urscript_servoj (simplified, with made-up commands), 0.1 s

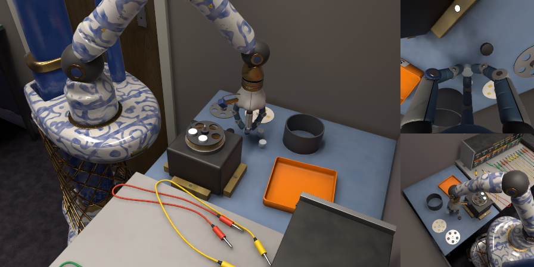R joints -45 35 3 104 -3 41 -82, 374 336 816, 0 -1 -100, -66 75 0, 18, tips 0 -17 146, 15 9 146, -15 9 146. Torso joints 475. Base. Camera 921 -311 1516, -58 49 -65, 65 76 -1
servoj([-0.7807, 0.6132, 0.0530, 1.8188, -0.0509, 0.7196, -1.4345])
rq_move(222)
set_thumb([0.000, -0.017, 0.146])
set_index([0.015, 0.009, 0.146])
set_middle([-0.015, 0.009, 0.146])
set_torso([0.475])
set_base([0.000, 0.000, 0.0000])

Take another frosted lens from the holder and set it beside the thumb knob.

servoj([-0.7784, 0.6588, 0.0532, 1.8333, -0.0588, 0.6532, -1.4299])
rq_move(249)
set_thumb([0.000, -0.011, 0.143])
set_index([0.007, 0.004, 0.142])
set_middle([-0.006, 0.004, 0.142])
